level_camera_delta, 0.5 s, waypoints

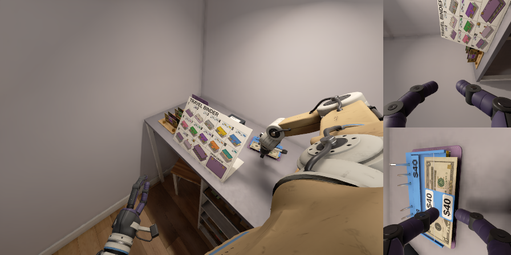R 418 622 555, 35 81 47, -47 59 -66, 20, tips 0 -19 146, 0 18 147. L -152 439 251, 14 0 99, 0 100 0, 23, tips 0 20 146, 0 -20 147. Base. Head -40 39. Camera 669, 0 63 77, 100 0 0

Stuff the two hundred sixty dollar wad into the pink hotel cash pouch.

R497504500498499502490t500505500i500495500 L500500500500500500501t500501500i500500500 B500500500 E501500
